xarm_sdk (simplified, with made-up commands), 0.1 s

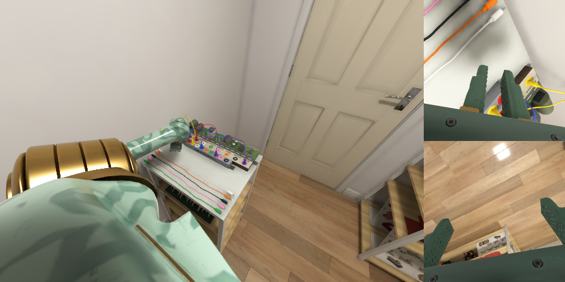R 294 -398 421, 0 0 -100, 0 100 0, 110. L 307 614 102, 7 59 -80, 50 67 54, 18. Base. Head 50 42. Camera 94 64 622, 48 57 -67, 77 -64 0
right.set_servo_cartesian([293.5, -398.3, 420.5, 180.0, -0.1, 180.0])
right.set_gripper_position(850)
left.set_servo_cartesian([306.9, 614.2, 101.7, 146.2, -14.3, 152.6])
left.set_gripper_position(141)
base.move(0.0, 0.0, 0.0)
head.move(50.1, 41.9)

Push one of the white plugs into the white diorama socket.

right.set_servo_cartesian([293.8, -398.2, 420.5, 179.9, -0.1, 180.0])
left.set_servo_cartesian([293.7, 629.0, 92.0, 147.4, -28.2, 147.7])
base.move(0.1, 0.0, 0.0)
